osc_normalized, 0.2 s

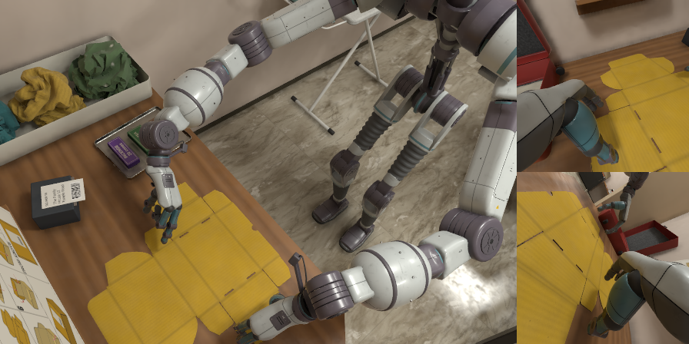R 941 -172 834, 53 6 -84, 12 98 15, 68, tips 22 -2 153, 22 118 155, 9 55 93. L 880 208 842, -13 -34 -93, -99 0 13, 100, tips 21 2 154, 30 -118 155, 6 -118 154. Base. Camera 1148 366 1895, -43 -38 -82, -76 64 10

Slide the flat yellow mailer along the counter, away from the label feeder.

[-0.021, -0.008, -0.072, 0.000, 0.000, 0.000, -0.15, 0.000, 0.000, 0.000, 0.000, 0.000, 0.000, 0.000, 0.000, 0.000, 0.005, -0.011, -0.102, 0.000, 0.000, 0.000, -0.68, 0.000, 0.000, 0.000, 0.000, 0.000, 0.000, 0.000, 0.000, 0.000, 0.000, 0.000, 0.000]
